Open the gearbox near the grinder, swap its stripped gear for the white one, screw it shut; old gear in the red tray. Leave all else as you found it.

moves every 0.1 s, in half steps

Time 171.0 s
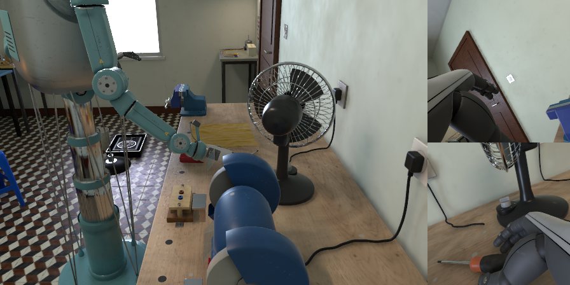C524 R517635519556554563575500434048t515515625i521579625m504578625e419563507 L399586675570567525450571451096t515512623i521394624m504394625e295549616

R492466489
R487464486
R485462485
R487470486
hold
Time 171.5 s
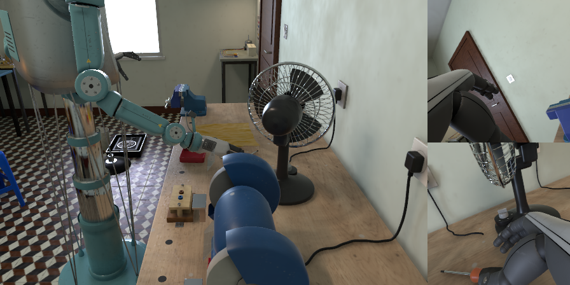C524 R514626515556554563575500434048t515515625i521579625m504578625e409562499 L399586675570567525450571451096t515512623i521394624m504394625e295549616

hold
hold
hold
R487488497500498498500t500498500i500502500m500502500 L500490498
R470474494501496496500t500493500i500507500m500508500 L501482496502500500500
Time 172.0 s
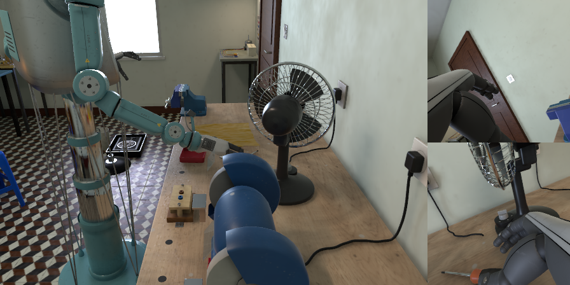C524 R513625515556553564575500434048t515515625i521579625m504578625e407562498 L399586675570567525450571451096t515512623i521394624m504394625e295549616

R454464493501494494500t500487500i500513500m500513500 L499480496
R443454491500492492500t500488500i500512500m500512500 L495484497500500498500
R437446490502490491500 L496490501500500498500
R435440493502490491500
R436438495505492493500 L500498500
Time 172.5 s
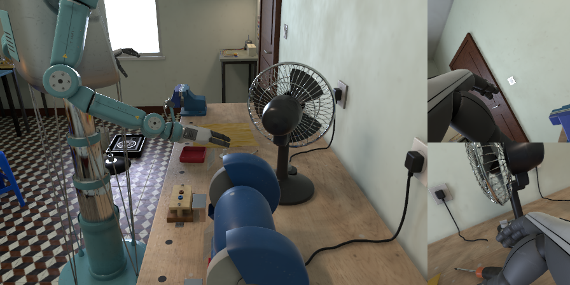C524 R498611513554549568580495440075t515502625i521592625m504592625e390556489 L398582675571566525450572451096t515512623i521394624m504394625e294548616

R436438497507494493500e429464480
R437444501507498494500e431466494
R441454502508500498500e438466498
R454466503508502500500e453472499
R467478500
